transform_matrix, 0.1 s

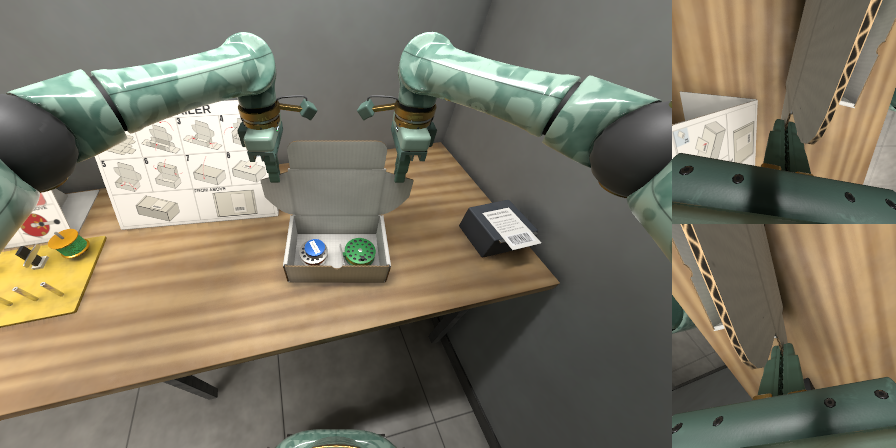R 597 -135 198, -3 1 -100, 100 0 -3, 2. L 597 131 198, -2 -1 -100, -100 -1 2, 2. Base. Head 0 50. Camera 152 0 566, 64 0 -76, 0 -100 0
right matrix: -0.001 0.999 -0.033 0.597 1.000 0.001 0.008 -0.135 0.008 -0.033 -0.999 0.198; gripper: 0.002
left matrix: 0.005 -1.000 -0.020 0.597 -1.000 -0.005 -0.010 0.131 0.010 0.020 -1.000 0.198; gripper: 0.002
base: 0.000 0.000 0.000
head: 0.001 0.871

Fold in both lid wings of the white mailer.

right matrix: 0.051 0.998 -0.025 0.596 0.999 -0.052 -0.004 -0.134 -0.005 -0.024 -1.000 0.194; gripper: 0.000
left matrix: 0.049 -0.999 -0.020 0.596 -0.999 -0.049 -0.002 0.131 0.001 0.021 -1.000 0.197; gripper: 0.000
head: 0.004 0.870
